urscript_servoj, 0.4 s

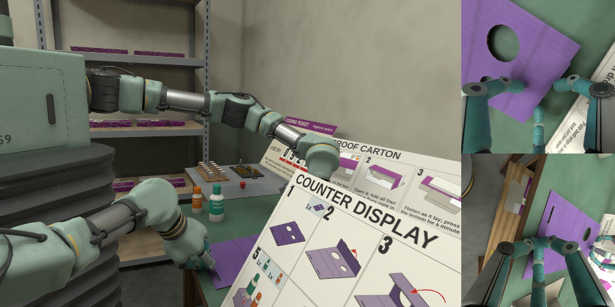R joints 62 2 -93 99 -148 65 -142, 380 218 16, 10 58 -81, 68 55 48, 0, tips 0 -6 145, 7 4 145, -5 4 144. L joints 82 49 -104 61 -104 86 95, 545 435 17, -7 -9 -99, -35 93 -6, 50, tips 0 35 134, 27 -16 132, -29 -14 133. Torso joints 369. Base. Camera 729 -273 413, -50 84 -22, 86 52 3
servoj([1.0890, 0.0377, -1.6316, 1.7284, -2.5838, 1.1408, -2.4702]) # right
rq_move(255) # right
set_thumb([0.000, -0.006, 0.145]) # right
set_index([0.007, 0.004, 0.145]) # right
set_middle([-0.005, 0.004, 0.144]) # right
servoj([1.4307, 0.8633, -1.8202, 1.0649, -1.8114, 1.5080, 1.6538]) # left
rq_move(165) # left
set_thumb([0.000, 0.035, 0.134]) # left
set_index([0.027, -0.016, 0.132]) # left
set_middle([-0.029, -0.014, 0.133]) # left
set_torso([0.369])
set_base([0.000, 0.000, 0.0000])

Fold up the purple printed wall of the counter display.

servoj([1.0851, 0.0324, -1.6326, 1.7105, -2.5770, 1.1317, -2.4785]) # right
set_thumb([0.000, 0.004, 0.141]) # right
set_index([0.001, 0.001, 0.141]) # right
set_middle([0.000, 0.000, 0.141]) # right
servoj([1.4336, 0.8645, -1.8206, 1.0799, -1.8085, 1.5171, 1.6658]) # left
rq_move(192) # left
set_thumb([0.000, 0.029, 0.131]) # left
set_index([0.027, -0.016, 0.133]) # left
set_middle([-0.026, -0.018, 0.132]) # left
set_base([0.000, 0.000, -0.0004])
